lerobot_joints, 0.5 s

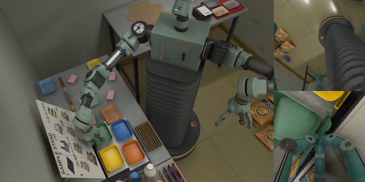R joints 68 26 -49 62 108 -134 113, 620 -272 176, -2 0 -100, 78 -63 -2, 0, tips 0 -8 146, 5 4 145, -5 4 146. L joints 113 73 -86 124 -121 137 -41, 344 361 378, 0 0 -100, 72 -70 -1, 142, tips 0 82 147, 71 -41 147, -71 -41 147. Torso joints 453. Base. Camera 1030 209 1419, -52 -25 -82, -38 92 -4
{"right_j1.pos": 67.8, "right_j2.pos": 26.4, "right_j3.pos": -49.4, "right_j4.pos": 61.7, "right_j5.pos": 107.5, "right_j6.pos": -134.3, "right_j7.pos": 112.5, "right_grip.pos": 0, "right_thumb_x.pos": 0.0, "right_thumb_y.pos": -8.1, "right_thumb_z.pos": 146.3, "right_index_x.pos": 5.1, "right_index_y.pos": 4.4, "right_index_z.pos": 145.0, "right_middle_x.pos": -5.3, "right_middle_y.pos": 4.1, "right_middle_z.pos": 146.0, "left_j1.pos": 112.8, "left_j2.pos": 72.9, "left_j3.pos": -85.8, "left_j4.pos": 124.3, "left_j5.pos": -121.2, "left_j6.pos": 137.2, "left_j7.pos": -41.2, "left_grip.pos": 100, "left_thumb_x.pos": 0.0, "left_thumb_y.pos": 82.0, "left_thumb_z.pos": 146.6, "left_index_x.pos": 71.1, "left_index_y.pos": -41.0, "left_index_z.pos": 146.5, "left_middle_x.pos": -71.1, "left_middle_y.pos": -41.0, "left_middle_z.pos": 146.5, "t1.pos": 453.5, "forward.pos": 0.0, "left.pos": 0.0, "turn_left.pos": 0.0}

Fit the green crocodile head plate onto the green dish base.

{"right_j1.pos": 67.7, "right_j2.pos": 26.4, "right_j3.pos": -49.3, "right_j4.pos": 61.6, "right_j5.pos": 107.2, "right_j6.pos": -134.1, "right_j7.pos": 112.3, "right_grip.pos": 1, "right_thumb_x.pos": 0.0, "right_thumb_y.pos": -10.8, "right_thumb_z.pos": 146.5, "right_index_x.pos": 7.1, "right_index_y.pos": 5.7, "right_index_z.pos": 145.4, "right_middle_x.pos": -7.1, "right_middle_y.pos": 5.4, "right_middle_z.pos": 146.4, "left_j1.pos": 112.8, "left_j2.pos": 72.8, "left_j3.pos": -85.8, "left_j4.pos": 124.3, "left_j5.pos": -121.2, "left_j6.pos": 137.2, "left_j7.pos": -41.2, "left_grip.pos": 100, "left_thumb_x.pos": 0.0, "left_thumb_y.pos": 82.0, "left_thumb_z.pos": 146.6, "left_index_x.pos": 71.1, "left_index_y.pos": -41.0, "left_index_z.pos": 146.5, "left_middle_x.pos": -71.1, "left_middle_y.pos": -41.0, "left_middle_z.pos": 146.5, "t1.pos": 453.5, "forward.pos": -0.1, "left.pos": 0.0, "turn_left.pos": 0.0}
